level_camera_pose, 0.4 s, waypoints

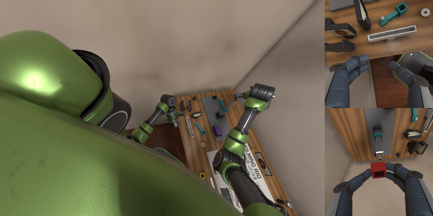R 485 646 388, -8 91 40, -98 0 -18, 26, tips 0 -22 144, 12 21 146, -12 21 146. L 119 850 311, 40 91 11, -7 15 -99, 46, tips 0 32 145, 12 -30 146, -12 -30 146. Base. Camera 962, 0 90 43, 100 0 0
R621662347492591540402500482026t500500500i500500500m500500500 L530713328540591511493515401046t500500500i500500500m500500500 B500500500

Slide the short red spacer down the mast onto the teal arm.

R620665344489589543402497481011t500515495i500486495m500486496 L530713328540591511493515401045
